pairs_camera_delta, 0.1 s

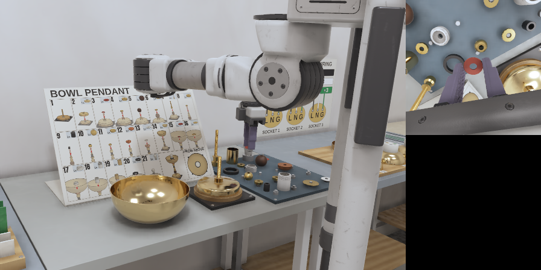R 143 28 1252, -4 97 24, 25 24 -94, 27. Base. Camera 425, 4 -97 -23

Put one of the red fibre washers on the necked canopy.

position x=-31 y=-1 z=-46 rotation rx=-0.3 ry=-3.0 rz=-0.5 grip=-6
